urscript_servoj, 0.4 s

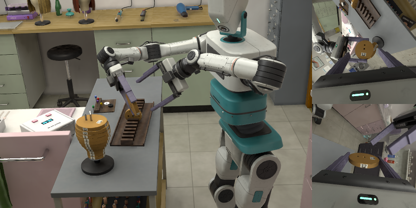R joints 83 12 -65 58 120 -82 -136, 517 91 267, -26 77 -58, 11 62 78, 108. L joints 145 58 -124 135 -99 42 -59, 465 114 318, 65 -44 -62, -28 62 -74, 113. Torso joints 403. Base. Camera 725 1531 994, -18 -88 -45, -97 23 -6
servoj([1.4543, 0.2056, -1.1290, 1.0075, 2.0993, -1.4287, -2.3673]) # right
rq_move(39) # right
servoj([2.5276, 1.0120, -2.1635, 2.3504, -1.7202, 0.7393, -1.0357]) # left
rq_move(31) # left
set_torso([0.403])
set_base([0.000, 0.000, 0.0000])

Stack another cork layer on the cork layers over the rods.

rq_move(64) # right
servoj([2.4256, 0.9254, -2.1654, 2.2998, -1.8542, 0.6892, -0.9340]) # left
set_base([0.000, 0.000, 0.0003])
